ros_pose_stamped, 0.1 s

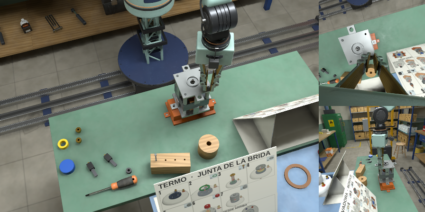R 851 -1 221, 0 0 -100, 38 92 0, 15. Base. Camera 1534 -377 1286, -52 14 -85, 30 95 -3
pose: {position: {x: 0.8511, y: -0.0007, z: 0.2211}, orientation: {x: 0.196, y: 0.981, z: 0.001, w: 0.001}}
gripper: {position: 0.0147}
base: {forward: 0.0000, left: 0.0000, turn_left: 0.000}

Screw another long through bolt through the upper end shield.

pose: {position: {x: 0.8520, y: -0.0011, z: 0.2201}, orientation: {x: 0.005, y: 1.000, z: 0.001, w: 0.001}}
gripper: {position: 0.0148}
base: {forward: 0.0000, left: 0.0002, turn_left: 0.000}
